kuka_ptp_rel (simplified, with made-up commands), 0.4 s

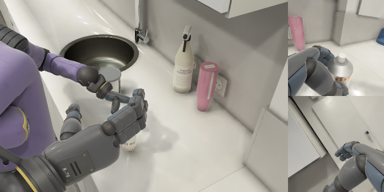R joints 70 35 -33 111 -101 43 -102, 479 -62 544, -10 99 -12, 96 13 26, 83, tips 17 -11 104, 26 92 107, 7 92 107. L joints -25 47 10 139 30 -48 80, 385 298 140, 38 -63 -68, -86 -51 -1, 45, tips 16 -9 106, 26 -70 107, 7 -70 107. Torso joints 445. Camera 609 -344 819, -19 74 -64, 97 25 0

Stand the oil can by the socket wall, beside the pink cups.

L: PTP_REL {A1 -0.17, A2 0.02, A3 0.20, A4 0.16, A5 0.07, A6 -0.05, A7 0.01}
L: GRIP(30.3)
